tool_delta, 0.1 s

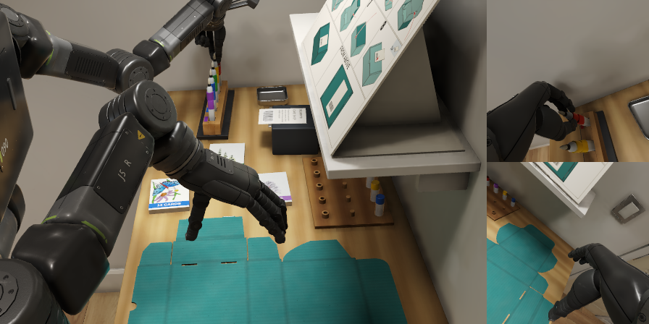R -39 545 682, 0 100 0, 100 0 9, 96, tips 15 -12 123, 21 106 124, 4 106 125, -13 107 122, -28 104 102. L -105 676 1594, -1 100 0, 24 0 -97, 10, tips 16 -34 124, 23 -59 125, 6 -58 125, -10 -40 63, -21 -39 56. Base. Camera 807, -3 54 84, 100 5 0

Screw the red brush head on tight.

R500499500500500500500 L499500499500501552490t500489496i499505498m500505498r500500498l500500498 B500500500
